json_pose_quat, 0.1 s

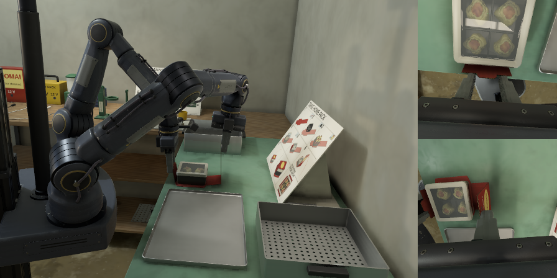R 541 -62 126, -8 3 -100, 91 -40 -9, 0. L 375 8 46, 7 -3 -100, -39 -92 0, 40. Base. Camera 79 -1072 507, 35 89 -30, 93 -36 5
{"right": {"position": [0.541, -0.062, 0.126], "rotation": [0.037, -0.835, -0.549, 0.026], "gripper": 0.000}, "left": {"position": [0.375, 0.008, 0.046], "rotation": [0.009, 0.979, -0.200, 0.036], "gripper": 0.040}, "base": [0.000, 0.000, 0.000]}

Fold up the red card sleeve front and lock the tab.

{"right": {"rotation": [0.035, -0.835, -0.549, 0.023], "gripper": 0.038}, "left": {"position": [0.372, 0.010, 0.041], "rotation": [0.032, 0.968, -0.193, 0.159]}}
